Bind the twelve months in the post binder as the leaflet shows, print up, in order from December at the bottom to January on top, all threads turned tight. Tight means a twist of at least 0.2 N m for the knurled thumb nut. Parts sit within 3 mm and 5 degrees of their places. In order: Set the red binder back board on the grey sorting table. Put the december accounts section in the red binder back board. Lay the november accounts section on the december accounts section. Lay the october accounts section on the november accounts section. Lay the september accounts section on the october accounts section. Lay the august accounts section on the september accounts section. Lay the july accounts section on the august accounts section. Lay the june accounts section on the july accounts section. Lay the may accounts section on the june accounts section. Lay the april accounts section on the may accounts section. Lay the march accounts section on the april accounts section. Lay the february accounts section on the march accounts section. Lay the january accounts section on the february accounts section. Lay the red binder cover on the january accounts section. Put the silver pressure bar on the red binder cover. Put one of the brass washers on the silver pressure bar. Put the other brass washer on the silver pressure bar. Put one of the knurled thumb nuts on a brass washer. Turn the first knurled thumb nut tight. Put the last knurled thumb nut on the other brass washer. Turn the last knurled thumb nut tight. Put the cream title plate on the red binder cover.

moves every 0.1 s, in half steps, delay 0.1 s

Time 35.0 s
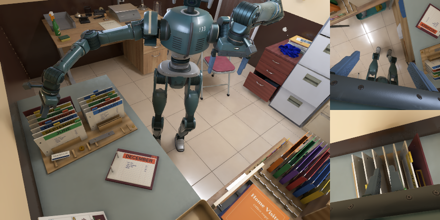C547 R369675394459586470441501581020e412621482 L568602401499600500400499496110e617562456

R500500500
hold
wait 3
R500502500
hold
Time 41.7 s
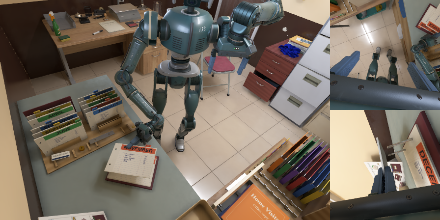C547 R471698367437510423514599501003e456661455 L568602401499600500400499496110e617562456

R502508499
R500508500
R500510500
R501510502
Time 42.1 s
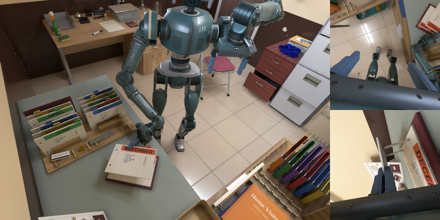C547 R472700367436510424514599501003e458661455 L568602401499600500400499496110e617562456

R501510502
R500512500
R500512500
R500510500
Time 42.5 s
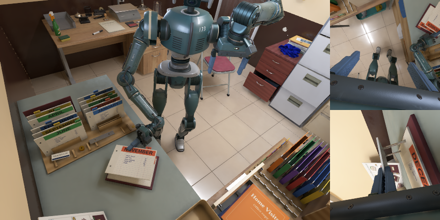C547 R472702367436510424514599501003e459662455 L568602401499600500400499496110e617562456

R500510500
R500510500
R500510500
R500510500
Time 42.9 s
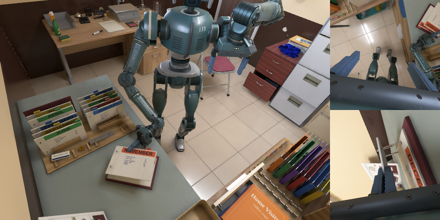C547 R472705367436510424514599501003e460663455 L568602401499600500400499496110e617562456

R500508500
hold
hold
hold
R500500500500500500540
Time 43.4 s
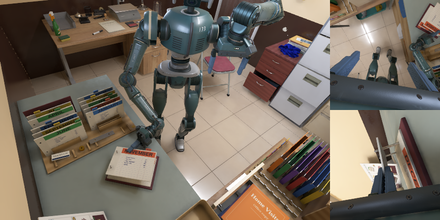C547 R472706367436510424514599501003e461664456 L568602401499600500400499496110e617562456

R500500500500500500540
R500500500500500500540
R500498500500500500540
R500500500500500500540
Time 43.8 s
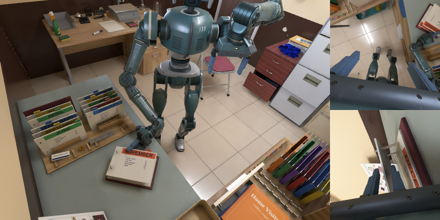C547 R472706367436510424514599501029e461664456 L568602401499600500400499496110e617562456

R500500500500500500540
R500500500500500500533
hold
hold
